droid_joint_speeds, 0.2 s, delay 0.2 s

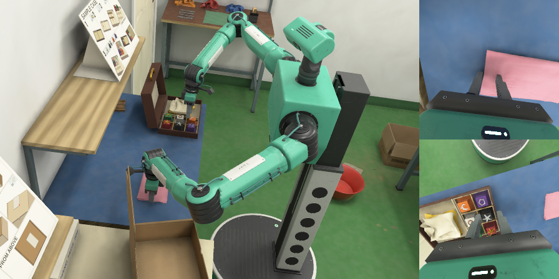R joints 106 56 -124 121 -91 65 -113, 483 -264 916, 0 5 -100, 8 100 5, 37. L joints 73 41 -97 97 75 -72 60, 574 196 797, 1 -4 -100, 1 -100 4, 32. Torso joints 650. Base. Camera 417 1350 2007, -3 -79 -61, -99 -6 13

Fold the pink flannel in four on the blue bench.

[-0.01, -0.02, 0.00, -0.02, 0.01, -0.01, 0.00, 0.67, -0.02, -0.02, 0.00, -0.04, -0.01, 0.02, -0.02, 0.71, -0.001, 0.000, 0.000, 0.00]
